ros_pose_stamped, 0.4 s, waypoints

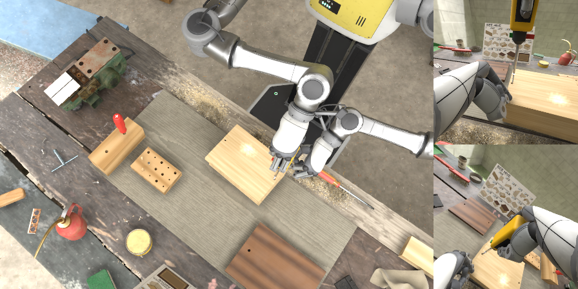R 579 113 1099, 0 2 -100, 100 9 0, 35, tips 14 25 134, 26 77 135, 7 77 135, -11 47 60. L 521 123 929, 34 -53 -78, -89 -45 -9, 0, tips 22 -48 87, 20 -43 131, 6 -47 81, -11 -43 72. Base. Camera 999 182 2055, -33 -23 -92, -61 79 2
right_pose: {position: {x: 0.5788, y: 0.1129, z: 1.0991}, orientation: {x: -0.676, y: -0.737, z: -0.007, w: 0.005}}
right_gripper: {position: 0.0354}
right_thumb: {thumb_x: 0.0144, thumb_y: 0.0251, thumb_z: 0.1335}
right_index: {index_x: 0.0257, index_y: 0.0765, index_z: 0.1351}
right_middle: {middle_x: 0.0069, middle_y: 0.0769, middle_z: 0.1349}
right_ring: {ring_x: -0.0113, ring_y: 0.0465, ring_z: 0.0603}
left_pose: {position: {x: 0.5212, y: 0.1229, z: 0.9294}, orientation: {x: 0.793, y: -0.508, z: 0.305, w: 0.138}}
left_gripper: {position: 0.0000}
left_thumb: {thumb_x: 0.0225, thumb_y: -0.0476, thumb_z: 0.0866}
left_index: {index_x: 0.0202, index_y: -0.0433, index_z: 0.1306}
left_middle: {middle_x: 0.0062, middle_y: -0.0466, middle_z: 0.0805}
left_ring: {ring_x: -0.0109, ring_y: -0.0432, ring_z: 0.0718}
base: {forward: 0.0000, left: 0.0000, turn_left: 0.000}

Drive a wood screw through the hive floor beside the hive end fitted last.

right_pose: {position: {x: 0.5790, y: 0.1126, z: 1.0908}, orientation: {x: -0.676, y: -0.737, z: -0.010, w: 0.004}}
right_gripper: {position: 0.0205}
right_thumb: {thumb_x: 0.0144, thumb_y: 0.0661, thumb_z: 0.1165}
right_index: {index_x: 0.0229, index_y: 0.0545, index_z: 0.1282}
right_middle: {middle_x: 0.0059, middle_y: 0.0559, middle_z: 0.1268}
right_ring: {ring_x: -0.0113, ring_y: 0.0462, ring_z: 0.0604}
left_pose: {position: {x: 0.5190, y: 0.1217, z: 0.9204}, orientation: {x: 0.795, y: -0.509, z: 0.300, w: 0.138}}
left_thumb: {thumb_x: 0.0228, thumb_y: -0.0476, thumb_z: 0.0867}
left_index: {index_x: 0.0202, index_y: -0.0440, index_z: 0.1307}
left_ring: {ring_x: -0.0109, ring_y: -0.0432, ring_z: 0.0717}
